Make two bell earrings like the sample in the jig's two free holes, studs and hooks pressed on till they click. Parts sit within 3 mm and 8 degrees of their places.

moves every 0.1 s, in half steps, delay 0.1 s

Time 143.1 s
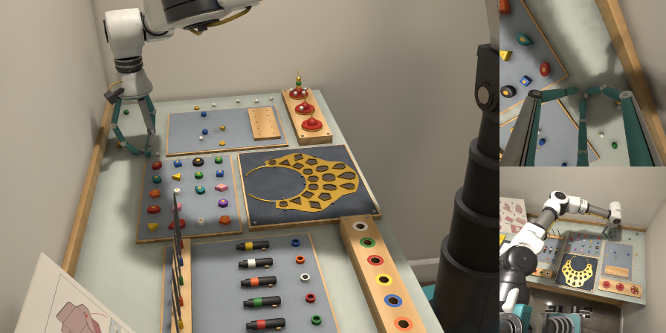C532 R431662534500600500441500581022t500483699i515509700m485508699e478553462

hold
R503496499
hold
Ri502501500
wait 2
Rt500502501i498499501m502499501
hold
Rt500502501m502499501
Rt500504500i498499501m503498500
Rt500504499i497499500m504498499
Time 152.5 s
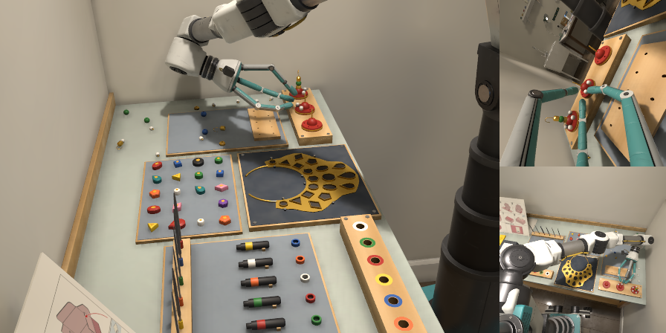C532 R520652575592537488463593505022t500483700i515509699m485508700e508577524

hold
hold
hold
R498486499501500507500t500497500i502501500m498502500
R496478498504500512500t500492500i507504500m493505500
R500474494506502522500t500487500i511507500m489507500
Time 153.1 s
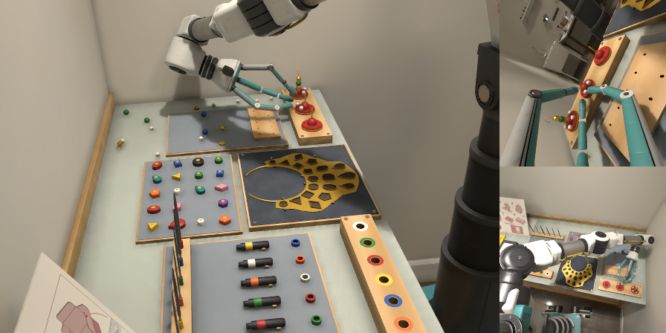C532 R520651575591539487461592505025t500481700i516509699m484509700e504576520

R513476488510502528500t500485500i514508500m486508500
R524478488512504535500t500489500
R530478491513504542500i506503500
R533478492514506549500i502501500
R533480492517506554500
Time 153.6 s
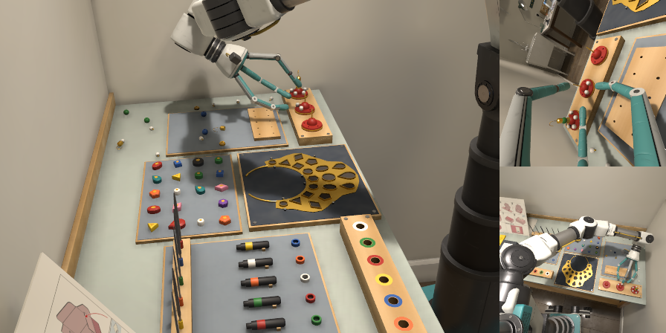C532 R521649574577563489439578513061t500463700i532518699m468518700e489569498

R536480491517508559500e464458435
R536482491517510559500e476476443
R535482493517510559500e484486459
R535484493515510558500e491492475
R536486495514510560500e497502486
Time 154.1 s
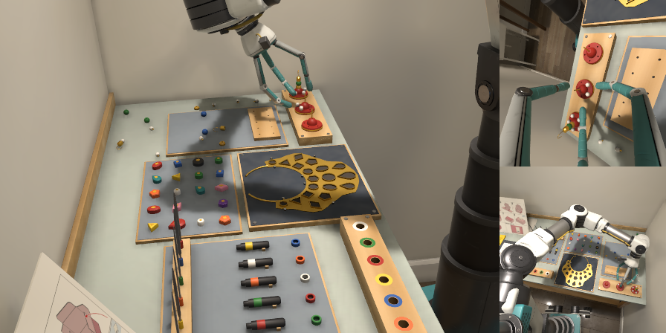C532 R525647572544589494414544525061t500463700i532518699m468518700e483563488

R537488494513512559500e504514500
R537490494511512557500e509520510
R533492494510510549500e512522518
R528498494507508542500
R520510498506504528500
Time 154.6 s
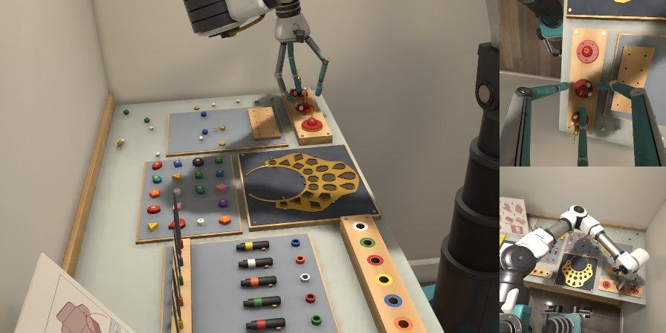C532 R529647572511599498406511534061t500463700i532518699m468518700e485566490

R512520498503502519500
R507518499
hold
hold
hold
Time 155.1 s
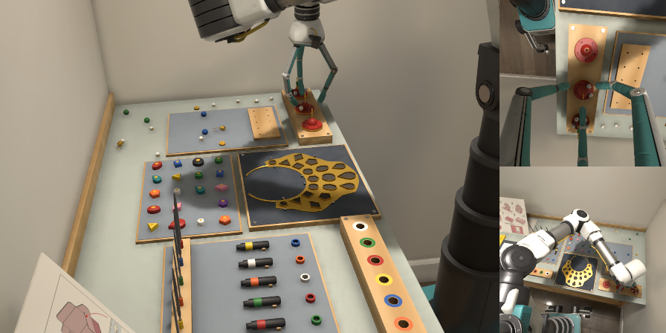C532 R530650572500600500406500535061t500463700i532518699m468518700e486569492

hold
hold
hold
R501498498
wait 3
R500506500
R499514502
R499524502
R501528503
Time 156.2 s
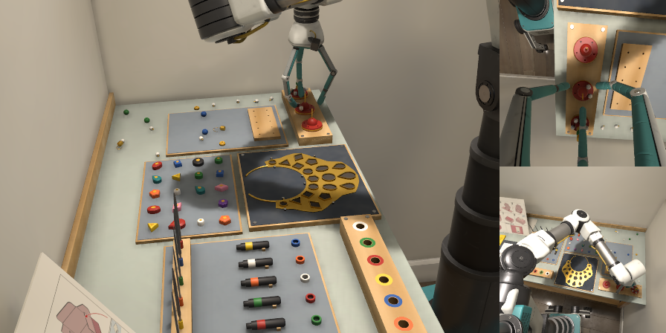C532 R530652572500600500406500535061t500463700i532518699m468518700e487569492

R502526501500502500500
R503522499
hold
R503506499
hold
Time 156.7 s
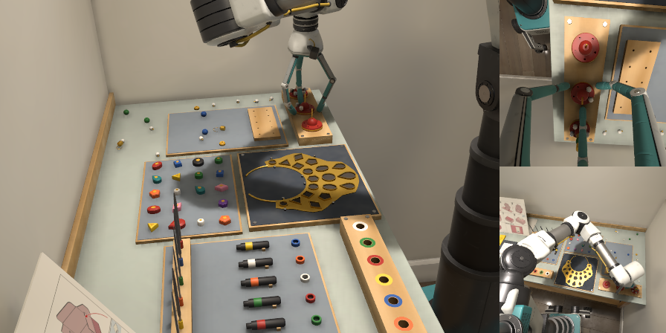C532 R530656572500600500407500536061t500463700i532518699m468518700e487571492

hold
Rm499500500
hold
Rt500505500i496498500m505497500
hold
Rt500505500i496498500
Rt500505500i496497500m505497500
Rt500505500i496497500m505497500
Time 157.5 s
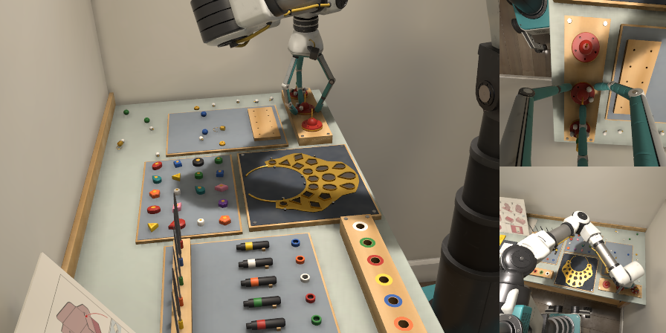C532 R530656572500600500407500536049t500470700i527516699m474515700e487571492

Rt500505500i496498500m505497500
Rt500503499i497498499m504498499
Rt500507498i491495498m509495497
Rt500511497i486492496m515491495
Rt500511497i485492496
hold
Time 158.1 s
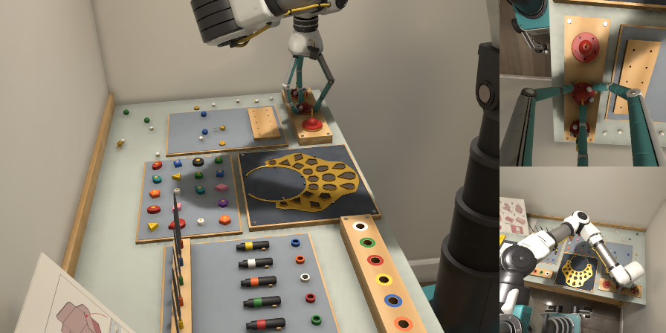C532 R530656572500600500407500536044t500473699i525515699m476514699e487571492

hold
R503498499500480500500
R503498499500456500500
R503498499500422500500
R503498499500396500500e506518491
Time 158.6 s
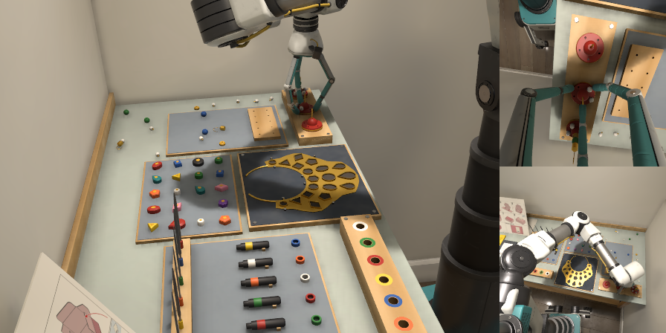C532 R530656572500600500400500509043t500473699i525515699m476514699e488571492

R503498499500374500500
R503498499499364502500
R503498499499358502500m515493496e508524490
R503498499499356502500
R503498499502356501500
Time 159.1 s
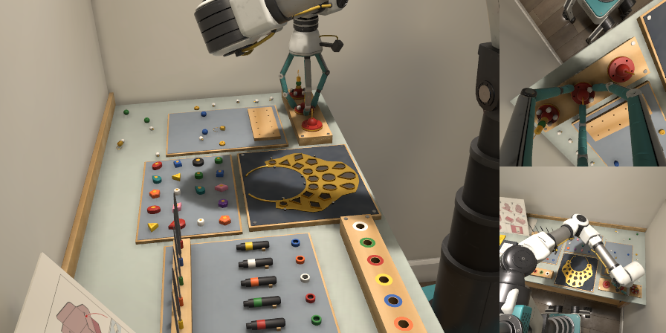C532 R530656572500600499428500431043t500473699i525515699m476514699e489576491

R501498498502356501500e510526487
R501498498502358501500
R503500499500362500500
R503498499500374500500
R502498501500388500500e502504496
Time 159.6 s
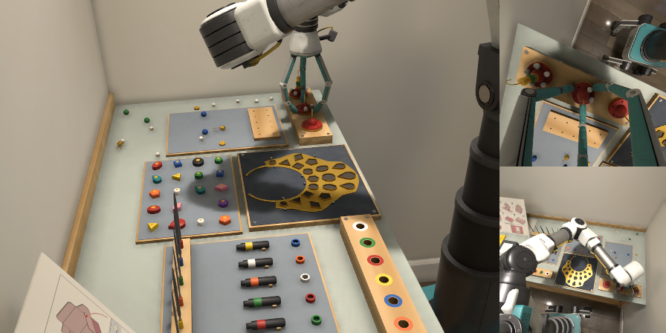C532 R530656572500600500517500401043t500473699i525515699m476514699e491581489

R501498498499412502500
R501498498499434502500
R503498499500460500500
R503498499
hold
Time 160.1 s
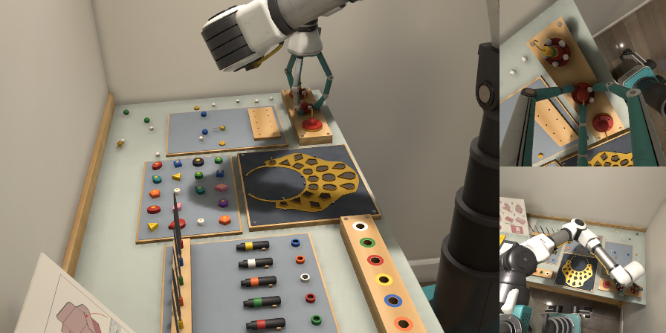C532 R530656572501600500559499419043t500473699i525515699m476514699e492581489

Rt500509498m516494496
hold
hold
Rt500505499i492496498m507496498
Rt500500499i499500500m500499500
Rt500499500i501501500m499500500
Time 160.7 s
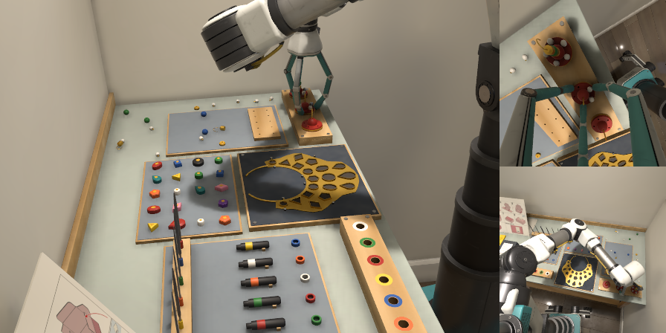C532 R530656572501600500559499419044t500473699i526515699m476515699e492581489

Rt500499500i501501500m499501500
Rt500498500i502501500m499501500
Rt500497500i502501500m498501500
Ri502501500m498501500
Rt500498500i501500500m498501500
R503494499
R503488499t500499501m499500500
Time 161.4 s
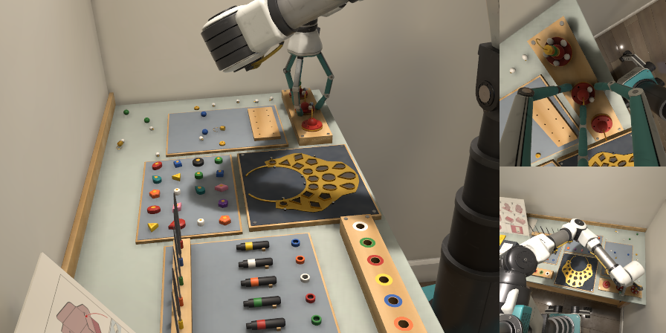C532 R530656572501600500559499419053t500468699i529516700m472517700e492581489

R503476499t500499501
R503462499
R503452499
R503448499
R503452499e485468505
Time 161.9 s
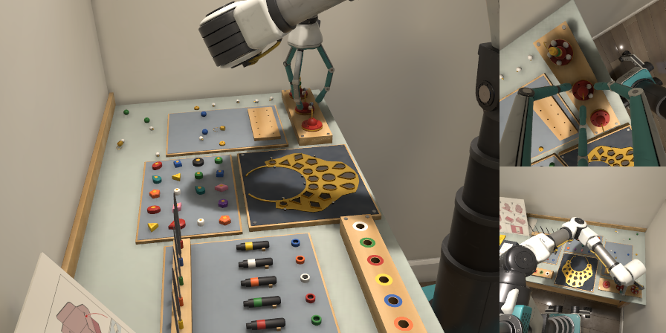C532 R530650572500600500559500419054t500467700i529516700m472517700e490579489

R503460499e485466505
R501472498e486468503
hold
R503492499
hold
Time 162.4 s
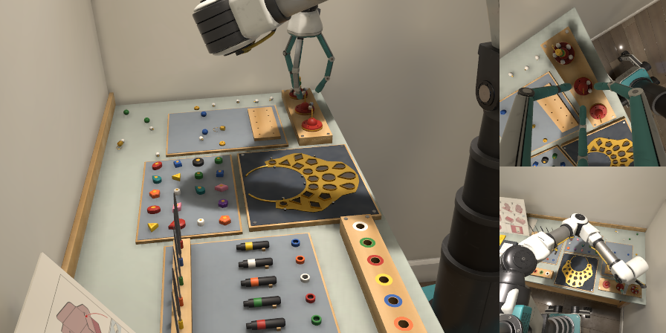C532 R529644572500600500559500419054t500467700i529516700m472517700e488574490

hold
R490482498t500506500i495498500m505497500
R468466498t500512500i490495500m510494500
R426466496499498502500t500512500i489494500m510494500
R386478492499496502500t500506500i491495500m505497500
R352494491500494500500t500504500i496497500m505497500
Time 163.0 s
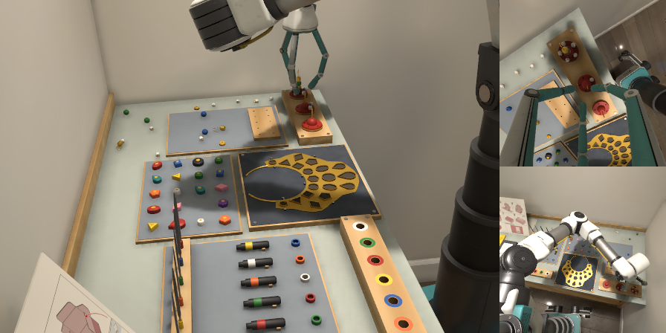C532 R523640572500600500559500419030t500479700i519511700m481511700e485569487

R333504490500492500500t500505498i495497498m506496498
R327510490500492500500t500515495i483490493m518489493e481468451
R325514489502492501500t500503499i496498499m504498499e487476464
R325514489502492501500t500507498i491495497m509495497e491484475
R323514488501490503500t500492503i509505504m491506504
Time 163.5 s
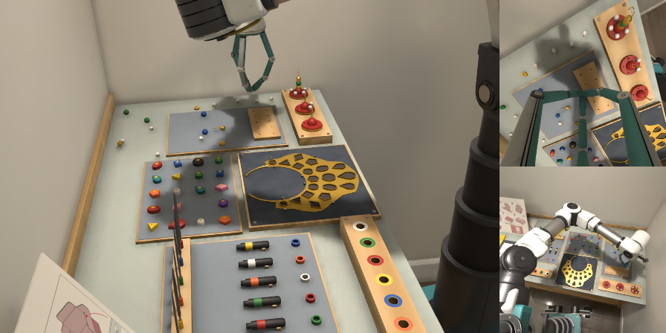C532 R489642570501600499563499422006t500489697i507504696m493504696e482562479

R325514489501490503500
R327514490501492503500i508505503
R330516489501492503500
R335518491m499500500
R353526490501494503500e518522566
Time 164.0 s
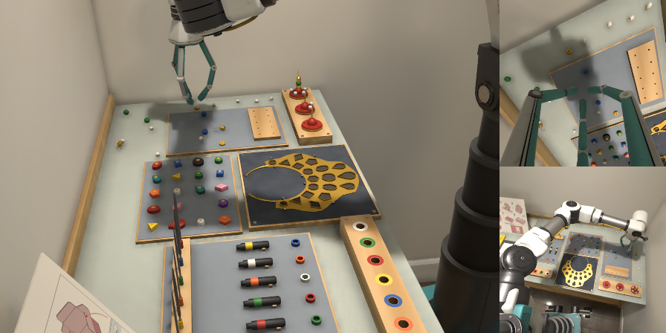C532 R449647568501600500568499427021t500483699i515508699m485509700e482561483

R378532491
R421542492499496502500
R459544494
R486532497
R499516497
